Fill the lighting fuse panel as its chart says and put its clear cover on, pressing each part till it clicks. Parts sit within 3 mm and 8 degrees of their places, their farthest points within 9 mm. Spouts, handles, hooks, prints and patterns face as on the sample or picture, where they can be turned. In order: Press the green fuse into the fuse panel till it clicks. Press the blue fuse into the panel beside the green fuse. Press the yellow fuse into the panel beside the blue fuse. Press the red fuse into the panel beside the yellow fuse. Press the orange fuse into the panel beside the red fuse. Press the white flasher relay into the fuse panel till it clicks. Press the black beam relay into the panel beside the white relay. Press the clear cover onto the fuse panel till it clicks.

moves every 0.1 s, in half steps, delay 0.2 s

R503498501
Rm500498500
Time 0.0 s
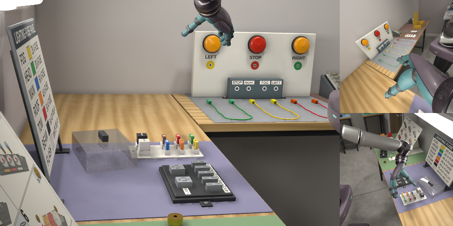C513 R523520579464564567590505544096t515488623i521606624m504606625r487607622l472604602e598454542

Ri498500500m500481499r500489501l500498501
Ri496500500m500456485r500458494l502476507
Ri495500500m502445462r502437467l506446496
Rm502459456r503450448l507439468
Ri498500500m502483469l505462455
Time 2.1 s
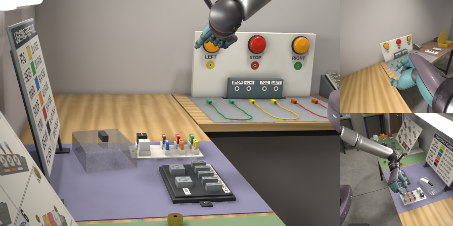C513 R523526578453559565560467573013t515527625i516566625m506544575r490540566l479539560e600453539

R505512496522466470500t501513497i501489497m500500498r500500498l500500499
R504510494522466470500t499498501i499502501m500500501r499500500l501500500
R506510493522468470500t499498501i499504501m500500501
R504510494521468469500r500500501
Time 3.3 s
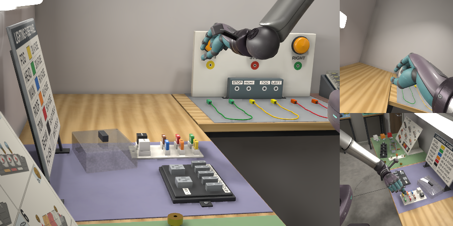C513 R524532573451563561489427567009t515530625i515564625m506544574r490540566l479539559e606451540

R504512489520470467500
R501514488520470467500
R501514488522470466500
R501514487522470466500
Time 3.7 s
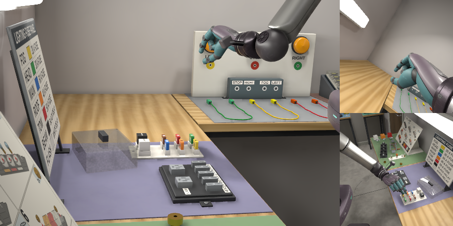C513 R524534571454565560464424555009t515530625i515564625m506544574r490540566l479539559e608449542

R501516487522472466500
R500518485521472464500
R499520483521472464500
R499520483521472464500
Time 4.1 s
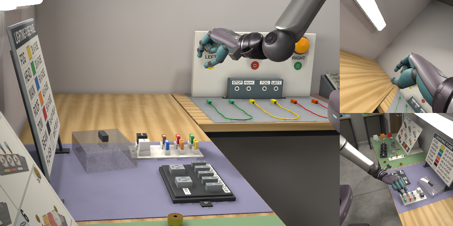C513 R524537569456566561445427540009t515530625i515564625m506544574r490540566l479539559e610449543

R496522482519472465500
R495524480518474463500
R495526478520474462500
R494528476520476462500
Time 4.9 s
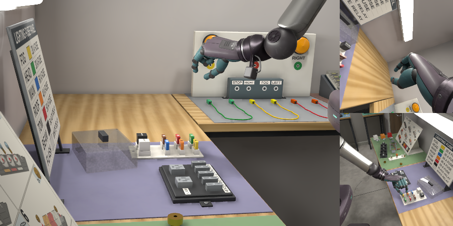C513 R522545562467569565412453505009t515530625i515564625m506544574r490540566l479539559e612448545

R484554465519480459500e469516470
R480562461516484458500
R478574457516486458500
R483578462513490466500
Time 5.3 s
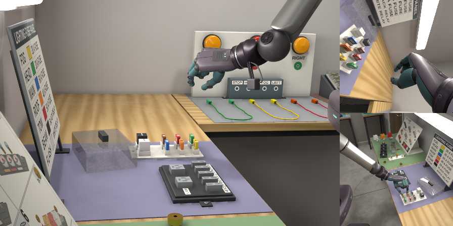C513 R519555556476568569403478489009t515530625i515564625m506544574r490540566l479539559e606450540

R489576476507494477500
R496556491
hold
hold
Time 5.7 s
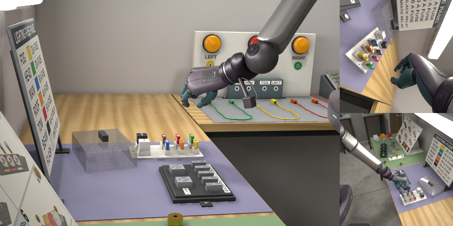C513 R517567551484567572401495484009t515530625i515564625m506544574r490540566l479539559e597456534

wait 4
R503498503
hold
hold
R503498503
hold
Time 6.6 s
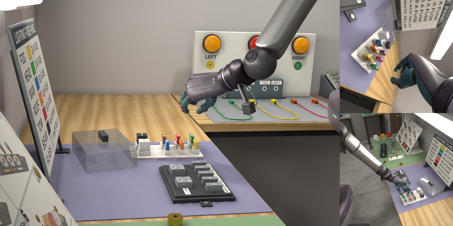C513 R517568551484568572401495484009t515530625i515564625m506544574r490540566l479539559e596457534

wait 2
R501512497
R499528494
R498552486
R497570479500498500500
R498574481
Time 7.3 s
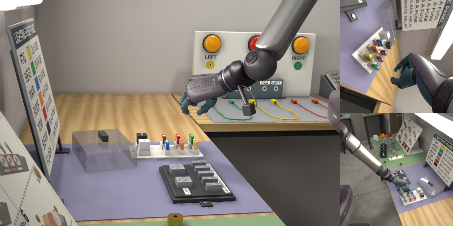C513 R517571551484568572401495484009t515530625i515564625m506544574r490540566l479539559e594459532

R501570487t500506500i500495500
R501552493
R502538499t500506500i500495500
R503520501t500506500i501494500
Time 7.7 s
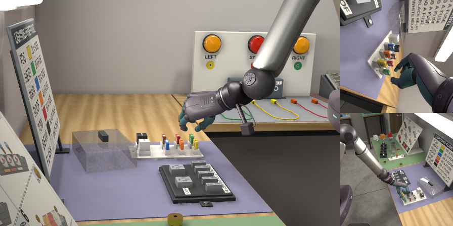C513 R516582548484567572402495483005t515533625i515562626m506544574r490540566l479539559e586466526

Rt500505500i501495500
Rt501500500i501494500
Rt501504498i500496498
Rt502509497i501492497m500500497r500500497l500500498
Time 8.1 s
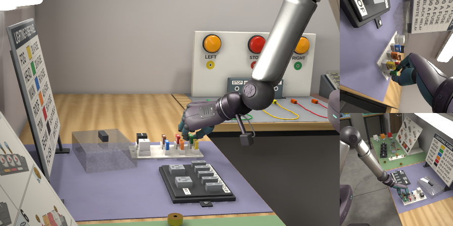C513 R516586547484568572402495483000t514537625i516557626m506544574r490540566l479539559e585468525

Rt502511497i501494497
R501492502i501493497m500500497r500500497l501500497
R501480502m500500497r500500497
R503460501501494502500m500500497r500500497l501501497
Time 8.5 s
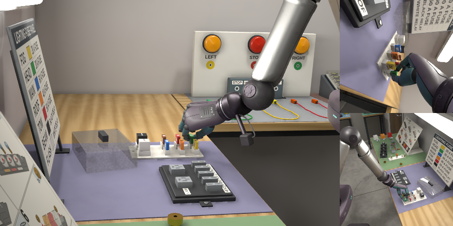C513 R516586547484568572402495483000t514538625i516556626m506544572r490540564l479539558e585468525

R504440500501482502500
R508434488500470500500m500500497r500500497l500500498
R513442466500460500500i501491498m500500497r500501498l500501498
R515462441500454500500
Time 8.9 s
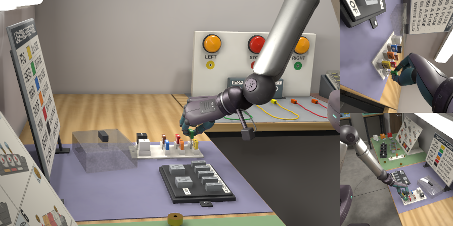C513 R516580547480567571403494478000t514538625i516556625m506544569r490540560l479540554e590462529

R518480419500450500500m500500497r500501499l500501499
R519492410500450500500
R519496406498450501500r499501499
R521500405498450501500
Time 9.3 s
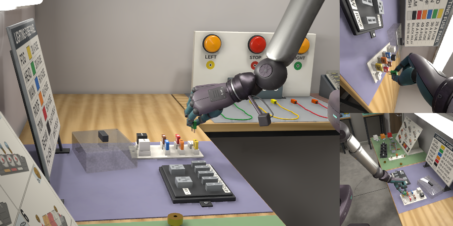C513 R517574539465567565410495458000t514538625i516556626m506544566r490541559l479541553e595458531

R519500406498450501500
R519500406498450501500
R519498406498450501500
R519498406498448501500
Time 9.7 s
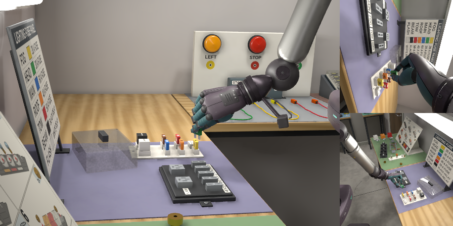C513 R519574521446567551427494432000t514538625i516556626m506544564r490542558l478541553e597457532

R517498407500448500500
R516498409500448500500
R516498409500450500500
R517498407498450501500
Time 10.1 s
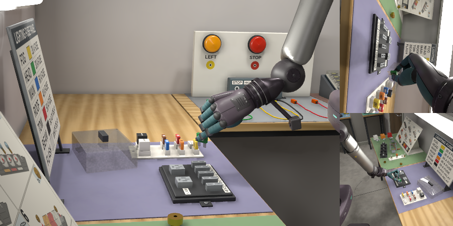C513 R521574507435567536447494416000t514538625i516556626m506544564r490542558l478541553e596457533

R515498408498450501500
R515498408498450501500
R516500409497450499500
R515502412497450499500
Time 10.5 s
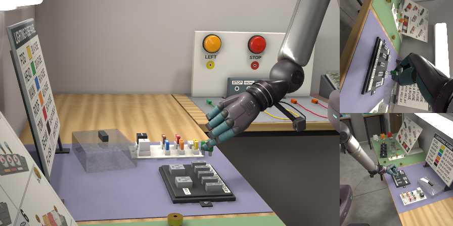C513 R523574489427567514475494403000t514538625i516556626m506544564r490542558l478541553e592458535

R513508417500450500500
R510516434500454500500
R506530460500462500500
R503532483498474501500
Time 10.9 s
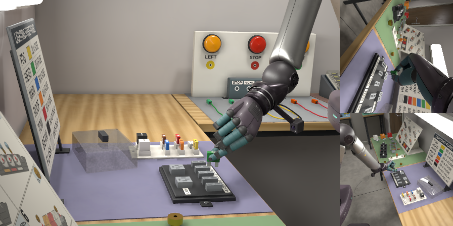C513 R525574474426567494502494400000t514538625i516556626m506544564r490542558l478541553e585462538

hold
hold
hold
hold
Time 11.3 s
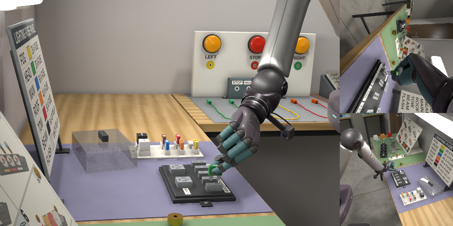C513 R525579470428567483517493402000t514538625i516556626m506544564r490542558l478541553e579466541

hold
R501500506495498498500
R501502508492496497500
R500506511490496498500
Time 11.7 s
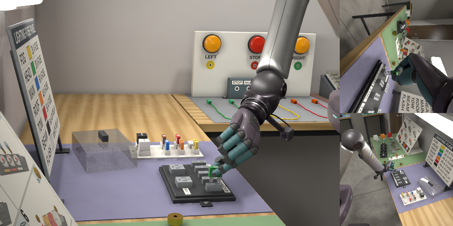C513 R525579470428567482517493402000t514538625i516556626m506544564r490542558l478541553e579466541

R501508508
R502510505496498500500
R503512503
hold
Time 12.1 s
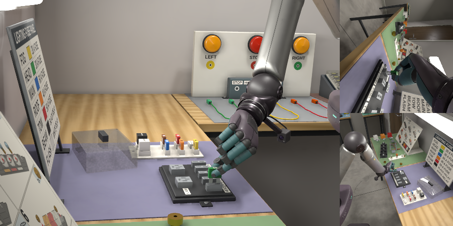C513 R525581471429567478519489402000t514538625i516556626m506544564r490542558l478541553e576468544

hold
hold
R500506504t502511496i502487495m500500501
R501512506t504522491i504477489
R499518507t506533484i507467481
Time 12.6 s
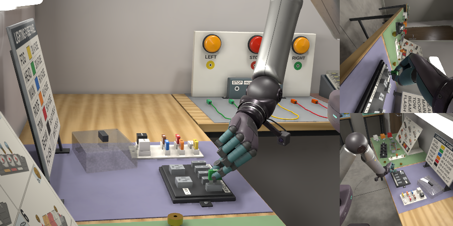C513 R525581471429567478519488403000t514538625i516556626m506544564r490542558l478541553e575469543

R501522506t507535482i508465479m500500499r500501499l500501499
R501526508i507464478
R501524508t508533483m500501498r500501498
R501524508i508464479l500500499
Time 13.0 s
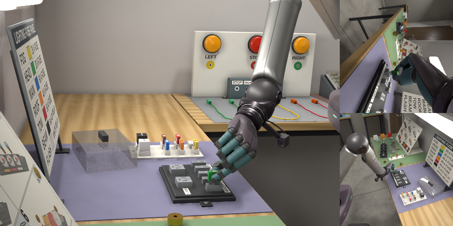C513 R525583471429566477519487403000t513541624i516556626m506544565r490542557l478541552e573471543

Rt508533482i508465479
hold
hold
hold
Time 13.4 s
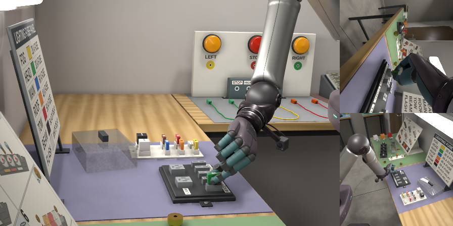C513 R525584471428566477519487403000t512541623i516556626m506545563r490543556l478542551e572472543

R503502503
R504494500
R504492500
hold
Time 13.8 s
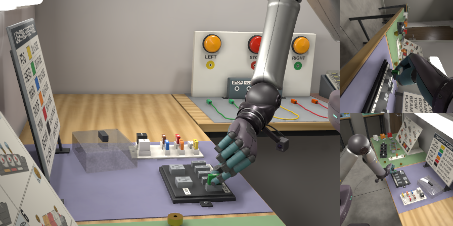C513 R525584471428566477519487403000t512542623i516557626m506545563r490543556l478542551e572472543

hold
hold
Rt504526488i505472486
Rt501509497i502490497
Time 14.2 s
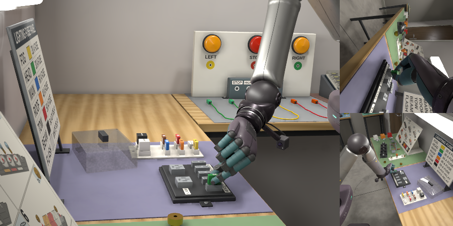C513 R525584471429567478519488403000t513541624i516557626m506545563r490543556l478542551e573471543

R504498500t500499500i500501500
Rt500497500i499503500
Rt500496499i499505499
Rt501492500i498507499m500498503r500500503l501498504
Rt502492500i499504499m500499503r500499504l500499503
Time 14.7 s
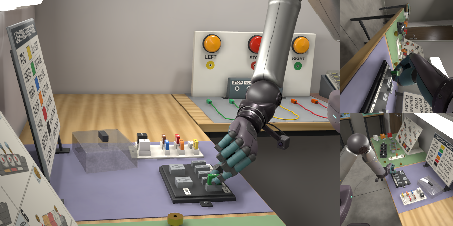C513 R525584471429567478519488403000t513537624i516560626m506545563r490543556l478542551e573471543

R501498502t502495501i500502500m500499507r500498507l501498506
Ri500499500m500500504r500499504l500500503
R501496502r500501503l500500503
Ri500499500m500500502r500500502l500500502
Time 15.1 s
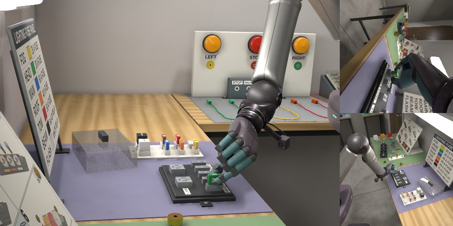C513 R525584471429567478519488403009t515530624i515564625m506544569r490541562l478539557e573471543

Rm500501503r500500502l501499503
R503494501m500500502l501500501
R503486501m500500502r500500501l501500501
R503476501m500500502r500499501
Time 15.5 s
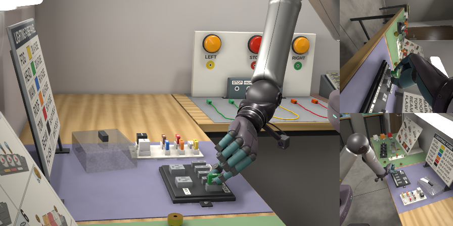C513 R525583471429567478519488403009t515530625i515564625m507544572r490541565l479539559e574471543

R502470504
R502468504m500500502r500499501
R502476504
hold
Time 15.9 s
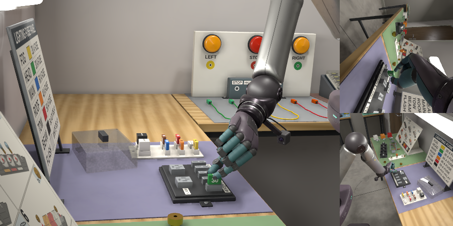C513 R525580471429567478519488403009t515530625i515563625m507544574r490540566l479539559e576468544

hold
hold
R502488504500508500500
R498480510500516500500
R490478526502530499500
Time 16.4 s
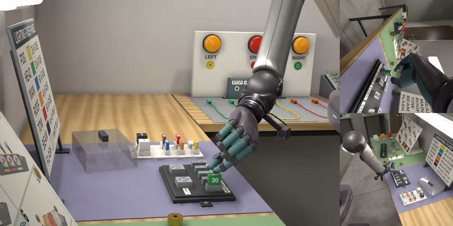C513 R525578471429567478519488403009t515530625i515563625m507544575r490540566l479539560e577467545

R483486545502540499500
R474492560502548499500
R474496569502550499500
R470496570502552499500
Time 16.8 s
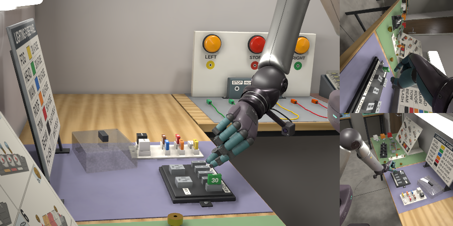C513 R523576475427568490503489401009t515530625i515563625m507544575r490540566l479539560e583463540

R471498572503552501500
R469498571503554501500
R469498571504554500500
R469498571504554498500
